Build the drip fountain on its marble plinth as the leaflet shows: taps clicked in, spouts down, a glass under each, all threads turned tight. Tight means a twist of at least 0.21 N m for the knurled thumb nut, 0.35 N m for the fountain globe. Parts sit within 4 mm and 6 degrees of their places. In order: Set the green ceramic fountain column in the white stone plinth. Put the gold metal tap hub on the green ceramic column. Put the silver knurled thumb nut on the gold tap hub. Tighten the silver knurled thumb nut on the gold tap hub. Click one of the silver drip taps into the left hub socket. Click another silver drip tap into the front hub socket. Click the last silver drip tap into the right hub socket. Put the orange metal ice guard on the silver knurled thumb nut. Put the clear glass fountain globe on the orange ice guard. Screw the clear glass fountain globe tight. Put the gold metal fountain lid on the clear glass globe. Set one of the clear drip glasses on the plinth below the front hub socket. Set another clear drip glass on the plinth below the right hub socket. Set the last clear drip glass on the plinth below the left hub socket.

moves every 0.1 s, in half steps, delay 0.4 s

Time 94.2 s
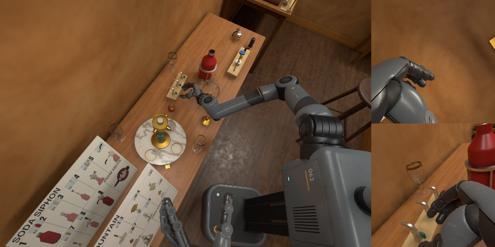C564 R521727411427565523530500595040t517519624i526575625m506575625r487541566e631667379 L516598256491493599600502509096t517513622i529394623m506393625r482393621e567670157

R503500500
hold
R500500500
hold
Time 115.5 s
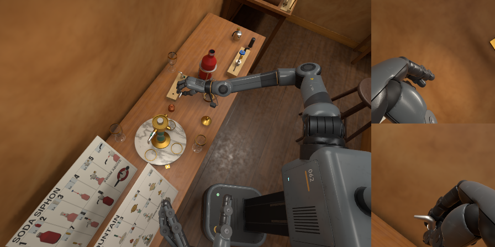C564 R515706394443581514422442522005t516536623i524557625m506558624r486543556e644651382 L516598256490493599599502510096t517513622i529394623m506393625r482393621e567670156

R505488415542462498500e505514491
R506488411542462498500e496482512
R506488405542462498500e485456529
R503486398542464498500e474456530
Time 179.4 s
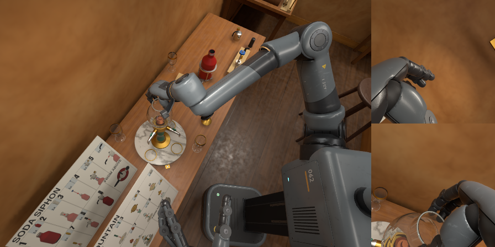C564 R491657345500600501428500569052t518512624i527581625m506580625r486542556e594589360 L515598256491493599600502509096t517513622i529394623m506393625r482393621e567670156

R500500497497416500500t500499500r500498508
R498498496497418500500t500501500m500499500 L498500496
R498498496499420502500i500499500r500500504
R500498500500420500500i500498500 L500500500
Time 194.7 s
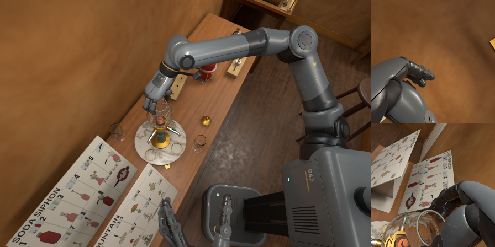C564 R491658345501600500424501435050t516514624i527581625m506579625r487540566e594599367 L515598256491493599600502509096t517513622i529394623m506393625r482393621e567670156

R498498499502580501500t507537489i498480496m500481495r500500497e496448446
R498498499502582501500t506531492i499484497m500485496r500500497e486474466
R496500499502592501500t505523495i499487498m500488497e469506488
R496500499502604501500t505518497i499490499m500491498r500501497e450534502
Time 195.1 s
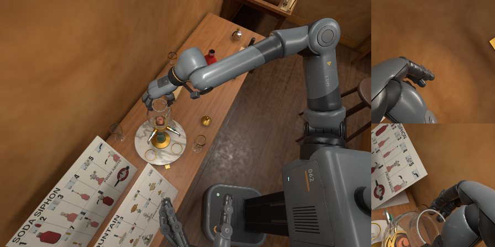C564 R492658345501600500400501492048t514515624i527580625m506579624r487540562e601589364 L516598256491493599600502509096t517513622i529394623m506393625r482393621e567670156

R496498502502578501500t505516498i499492499m500493499e455536506
R496498502502534501500t504518498i499491499
Rt504526496i499489499m500490498r500502499
Rt505536491i499485497m500486496
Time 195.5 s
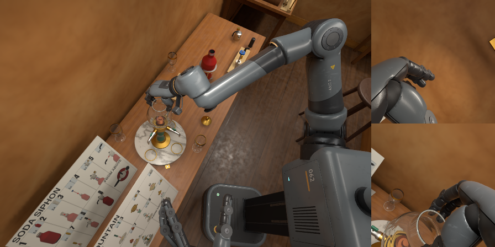C564 R492658345500600500417500555049t515514623i527580625m506578624r487540559e598584357 L516598256491493599600502509096t517513622i529394623m506393625r482393621e567670156

R500500500500500500500t506540489i498482497m500483495
hold
Ri498481496
hold
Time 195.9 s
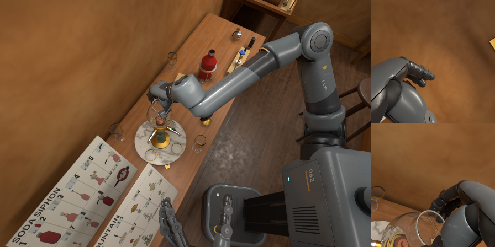C564 R492658345500600500433500574049t516513624i526579625m506578625r486542556e593588358 L516598256491493599600502509096t517513622i529394623m506393625r482393621e567670156

hold
R500500500
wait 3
R497498500500494500500t504524495i499488498m500489497
R494498501501488498500t501504500i500498500m500498500e501510511
R494498501500484500500t499499500i500501500m500501500
R496498499500478500500t499499500i500502500m500502500
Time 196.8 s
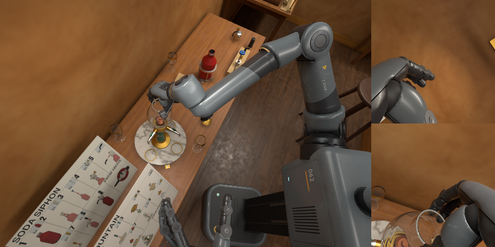C564 R492658345500600500433500574048t516514624i527579625m506578625r486543556e593588358 L516598256491493599600502509096t517513622i529394623m506393625r482393621e567670156

R497498498500442500500t499500500i500503500m500503500
R501500498500408500500t499500500i500503500m500503500
R503500502499402502500t500496500i500504500m500505500r500499503
R502500504497412500500t500498500i500502500m500504500r500498506
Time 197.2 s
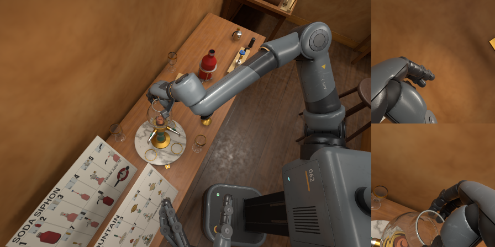C564 R492658346500600500428500569051t517511624i527580625m506578625r486543556e594590360 L516598256491493599600502509096t517513622i529394623m506393625r482393621e567670156

R502500501497418500500t501499500i500499500m500502500r500497507
R500500497499420502500t501502500i500499500r500498506
R498498499499420502500m500499500r500499504
R500498500498418499500r500500503
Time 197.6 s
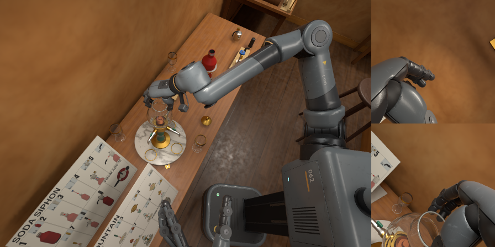C564 R491658345501600501402501519057t516509624i527583625m506582625r486543557e601594368 L516598256491493599600502509096t517513622i529394623m506393625r482393621e567670156

R502500501500414497500
R502502501498414499500
R501502498497440500500
R501500496498474499500
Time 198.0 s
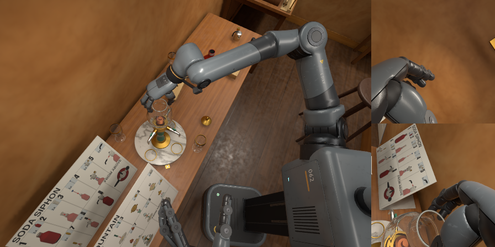C564 R491658345500600501409500459058t517509624i527583625m506584625r487540565e600598370 L515598256491493599600502509096t517513622i529394623m506393625r482393621e567670156

hold
hold
hold
hold
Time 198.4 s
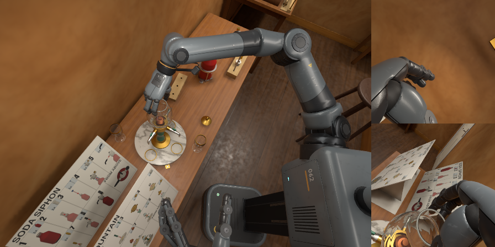C564 R491658345500600500445500416058t517509624i527584625m506584625r487540566e590601366 L515598256491493599600502510096t517513622i529394623m506393625r482393621e567670156

R498500499500508500500t500504500i500496500
R500498497499514502500i500495500
R501496498499516502500t500504500i500495500
R502498501500520500500t500506500i500497500m500496500
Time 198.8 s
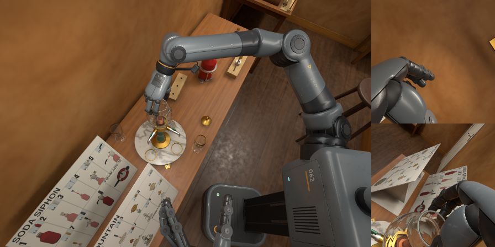C564 R492658345500600500448500415058t517509624i527584625m506584625r487540566e589601365 L516598256491493599600502509096t517513622i529394623m506393625r482393621e567670156

R499500502502546501500t502523497i499489499m500488498r500500498
R499500502502574501500t504538490i498480497m500481495r500500497e548464507
R501498498500584500500t506543486i498477495m500481494
R500498497499582502500t506544485i498475494m500479494r500500497
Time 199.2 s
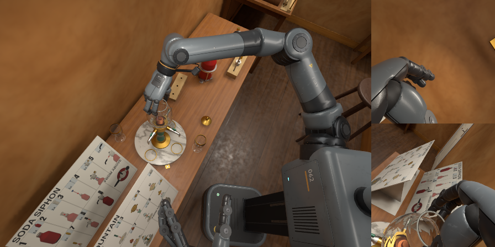C564 R492658345500600499441499419054t516512624i527581625m506584625r487540566e591601366 L515598256491493599600502509096t517513622i529394623m506393625r482393621e567670156

R498498496499578502500i498474494r500500497
R497498498500578500500t509541487i498476495m500480494r500500497e507446455
R497498500500580500500t511535491i498481497m500483496r500500497e496462459
R498500503500588500500t513528494i499486498m500487497e486486479
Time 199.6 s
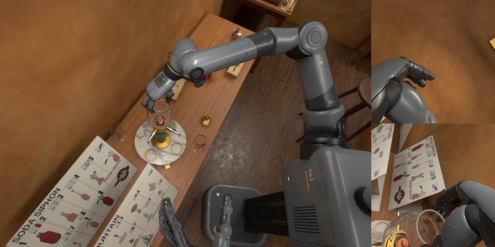C564 R492658345500600500410501456048t515515624i527580625m506579624r487540564e599594367 L516598256491493599600502509096t517513622i529394623m506393625r482393621e567670156

R500500500500474500500t515523496i499488499m500489498r500501497e501508511
Rt519524496i499488498
Rt515524496
Rt506524496m500492498r500501499
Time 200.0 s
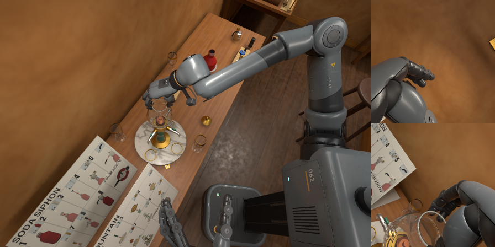C564 R491658345500600500401500512047t509515623i526578625m506579624r487540560e601585360 L516598256491493599600502509096t517513622i529394623m506393625r482393621e567670156

R499500484t502523496 L499500489
R499500482500496500500t501513498i499492499m500496499
R497498478500490500500t501502500i500499500m500499500r500499500
R498496476500484500500t502500500i500502500m500501500 L501500496
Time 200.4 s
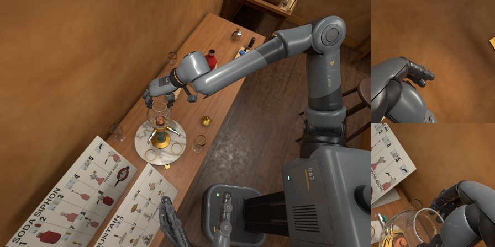C564 R492658347500600500400500500048t520515624i527581625m506577624r487541557e602586362 L516598257491494599600502509096t517513622i529394623m506393625r482393621e567670156

R499496479500482500500t503499500i500503500m500501500
R498498486500472500500t503500500i500503500m500501500
R501498493498448499500t502500500i500503500m500501500
R502500504498430499500t501499500i500503500m500503500 L499500504
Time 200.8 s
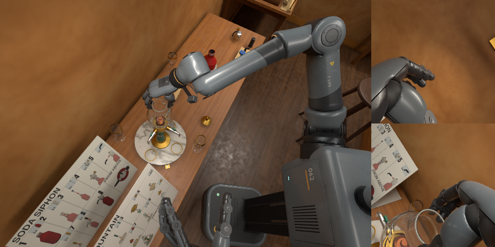C564 R491658346500600500400500498050t517513624i527581625m506578625r487542557e602586362 L516598257491493599600502509096t517513622i529394623m506393625r482393621e567670156

R501502508497420500500i500501500
R499502507497416500500i500499500
R500500500497438500500t499500500i500498500
R499498494497472500500 L500500497
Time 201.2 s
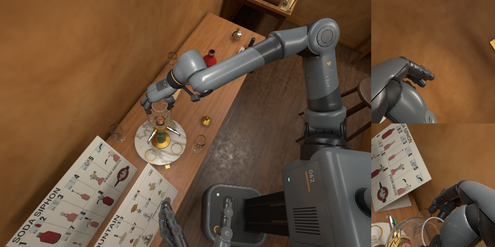C564 R491657342501600501404501473056t520510624i527584625m506580625r487541557e600591365 L516598255490493599600502510096t517513622i529394623m506393625r482393621e567670156

hold
R501498496500498500500 L504498498
Rt496501500i500499500m500499500r500499505
Ri500495500m500495500r500499510
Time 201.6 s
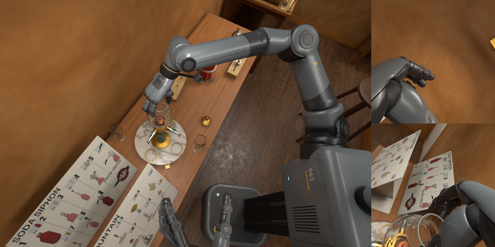C564 R491658344500600500432500427059t521508624i527584625m506583625r487541557e594598367 L515598256491493599600502510096t517513622i529394623m506393625r482393621e567670156

hold
Ri500495500m500495500
Rt499500500i500495500m500495500
Ri500495500m500495500
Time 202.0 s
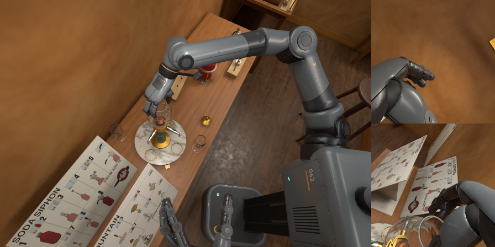C564 R492658343500600500434500425060t520507624i527583625m506583625r487540558e593599367 L516598256491493599600502509096t517513622i529394623m506393625r482393621e567669156

Ri500495500m500495500
Ri500495500m500500499
Ri500495500
Ri500495500m500501500 L500500500
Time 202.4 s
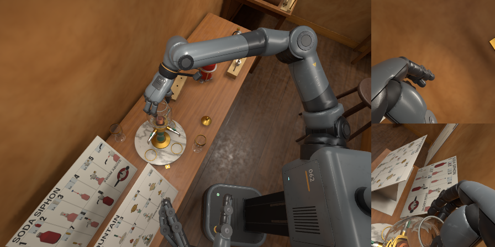C564 R492658343500600500434500425054t517506624i526577625m506577625r487540567e593599367 L516598256491493599600502509096t517513622i529394623m506393625r482393621e567669156

Rt500509500i500497499m500496499r500500499
Rt501522499i499491498m500490498r500500497
Rt502534495i499486496m500485495
Rt502535494i499484496m500485495r500500497
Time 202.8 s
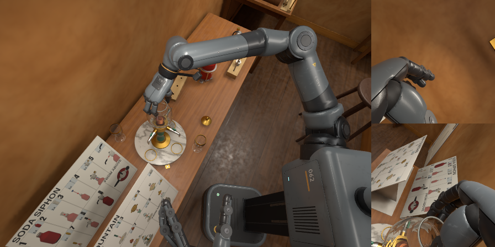C564 R492658343500600500434500425052t517505624i526572625m506576624r487540567e593599367 L516598256491493599600502509096t517513622i529394623m506393625r482393621e567669156

Rt502535493i499482495m500483495r500500497
Rr500500497
Rr500500497
Rr500500497
R499498507500512500500
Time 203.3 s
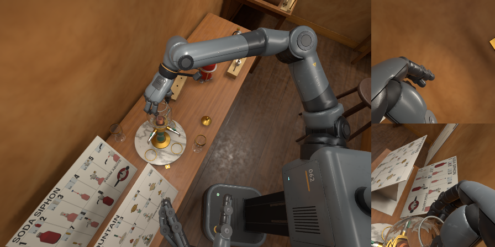C564 R492658343500600500434500425048t517509624i526571625m506574624r487540564e593599367 L516598256491493599600502509096t517513622i529394623m506393625r482393621e567670156

R499498514500528500500r500501498
R498498516502536501500
R496500518502540501500
R498502506500496500500t509534494m500481494r500501499 B500500500
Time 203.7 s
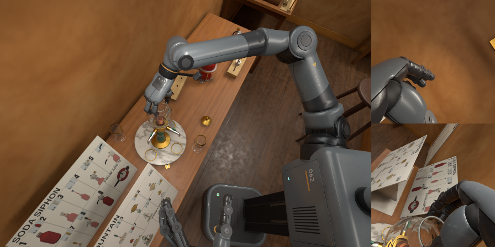C564 R492658343500600500434500425047t517508624i526571624m506574624r487540560e593599367 L516598256491493599600502509096t517513622i529394623m506393625r482393621e567670156

Rt513534494
hold
Rt510535494r500501499
hold
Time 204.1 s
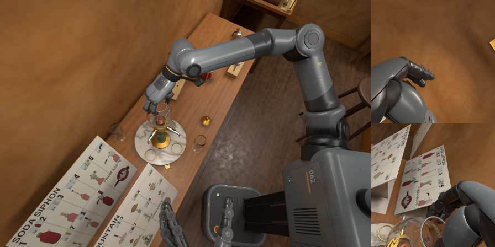C564 R492658342500600500420500440047t509509623i526570624m506576625r487541558e597597368 L516598255491493599600502510096t517513622i529394623m506393625r482393621e567670156

Rt508528496i499487496m500485495
Rt503511500i500495499m500494499
R499504507t500499500i500501500m500501500r500499501
R500504510t500499500i500501500m500501500
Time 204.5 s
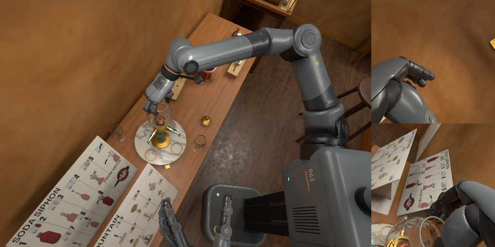C564 R492658343500600500426500433047t513509623i526570624m506575625r487542557e595598368 L516598255491493599600502510096t517513622i529394623m506393625r482393621e567670156

R499504514t500498500i500501500m500501500
R498504516t500498500i500501500m500501500
R499504517t501496500i500504500m500505500r500500501
R501502516t502494500i501514500m500511500r500499505
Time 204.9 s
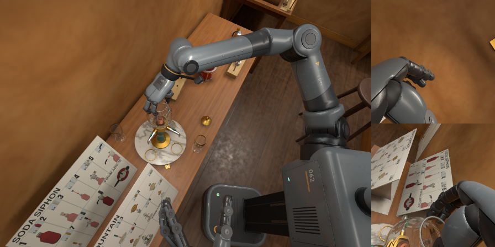C564 R492658343500600500426500433050t513507623i526571625m506576625r486542557e595598368 L516598255491493599600502510096t517513622i529394623m506393625r482393621e567670156

R500500510t503497500i501515499m500512499r500499505
R499484504t502501500i501513499m500507499r500499506
R500462500t502503500i500503500m500501500r500500505
R501436498i500498500m500498500
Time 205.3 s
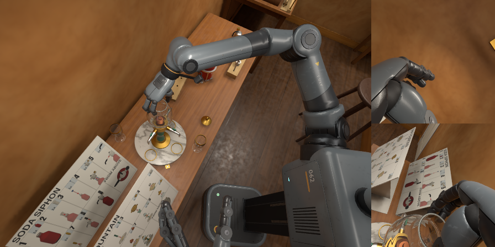C564 R492658344500600500425500433057t513505623i526577625m506580625r487542558e595598368 L516598255490493599600502510096t517513622i529394623m506393625r482393621e567670156

R501422498i500496500r500500502
R501444498
R500480500
hold
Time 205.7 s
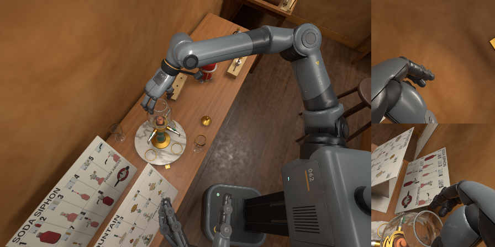C564 R492654346500600500425500434072t516503623i528593624m506590624r487540565e596597368 L515598256491493599600502510096t517513622i529394623m506393625r482393621e567670156

hold
hold
Rt500499500i500502501m500496499
Rt500494500i501507501m500482492
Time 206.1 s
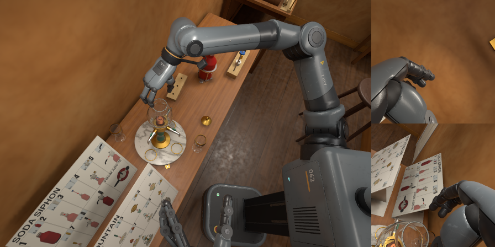C564 R492643345500600500425500434068t517505623i527589624m506589624r487540567e597595367 L516598256491493599600502510096t517513622i529394623m506393625r482393621e567670156

Rt500487500i501512500m500462474
Rt500485499i501513499m500462458
Rt501489498m500477465
Rm500492481
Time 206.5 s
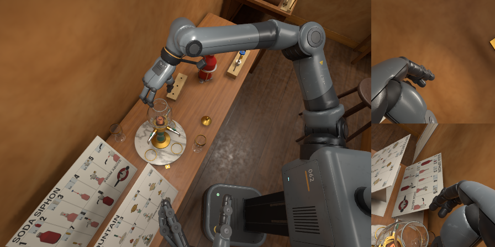C564 R492643346500600500425500434068t517504623i527590625m506588624r487540567e596595366 L516598256491493599600502510096t517513622i529394623m506393625r482393621e567670156

Rm500498493
Rt500499500m500499494
Rm500500496
R504500505500502500500t499508502i499494501
